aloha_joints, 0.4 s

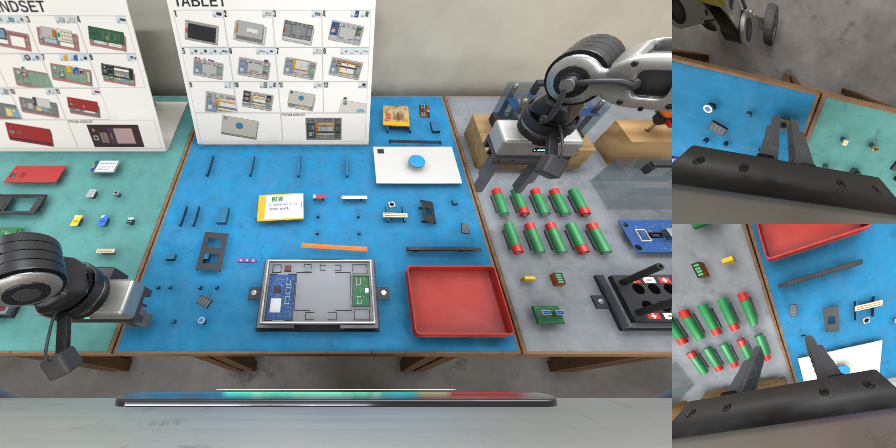R joints 96 56 -115 99 -90 69 -135, 445 -290 112, 0 0 -100, 4 100 0, 58. L joints 69 85 -114 131 55 -59 57, 233 325 24, 0 0 -100, 0 100 0, 12. Torso joints 462. Base. Head 0 58. Camera 109 0 519, 53 0 -85, 0 -100 0
[1.197, 1.490, -1.995, 2.294, 0.953, -1.025, 0.988, 0.11, 1.668, 0.970, -2.012, 1.728, -1.577, 1.205, -2.358, 0.53, 0.462, 0.000, 0.000, 0.000, 0.000, 1.013]

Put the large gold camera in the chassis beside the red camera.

[1.226, 1.513, -1.960, 2.342, 0.996, -1.083, 0.978, 0.08, 1.668, 0.970, -2.012, 1.728, -1.576, 1.205, -2.358, 0.53, 0.462, 0.000, 0.000, 0.000, 0.000, 1.011]
